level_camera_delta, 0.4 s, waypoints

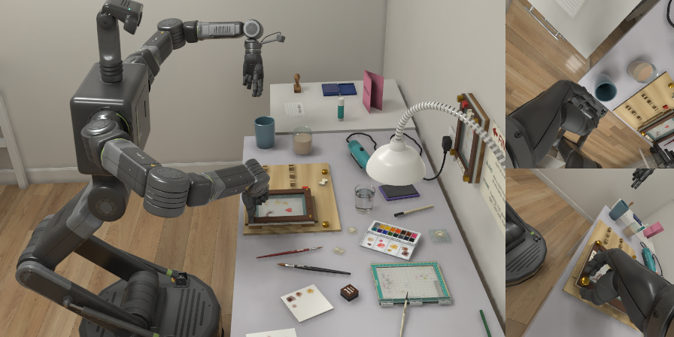R -62 1055 1452, 0 100 0, 0 0 100, 32, tips 15 23 125, 24 70 125, 7 70 125, -10 40 66, -21 39 60. L -39 915 2009, -11 47 -88, -6 -88 -46, 23, tips 15 -27 124, 24 -66 125, 6 -66 125, -10 -40 66, -21 -39 59. Base. Camera 1117, -3 53 85, 100 5 0

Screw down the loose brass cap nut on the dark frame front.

R501501500500401500497t500503500i500498500m500497500r500500500l500500500 L501501500500500500501t500500500m500500500l499500499 B500500500
